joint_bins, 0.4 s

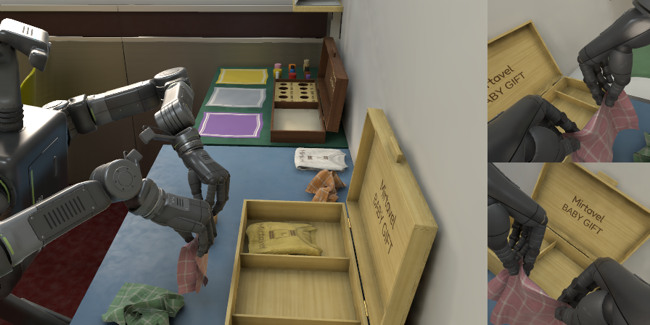R joints 131 63 -106 119 -101 57 -126, 514 -202 987, 11 18 -98, 97 19 15, 0, tips 18 36 125, 22 51 126, 5 49 125, -13 47 122, -27 49 110. L joints 113 19 -88 100 74 -56 63, 512 -106 986, -1 -30 -95, -85 50 -15, 0, tips 18 -44 125, 26 -57 127, 2 -46 125, -13 -47 122, -28 -49 109. Torso joints 181. Base. Camera 672 -945 1561, -8 88 -47, 100 8 -1

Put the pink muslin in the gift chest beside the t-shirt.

115 119 125 111 122 116 121 0 128 128 128 128 128 128 128 128 128 128 128 128 128 128 128 118 122 126 105 129 138 106 0 128 128 128 128 128 128 128 128 128 128 128 128 128 128 128 128 128 128 128
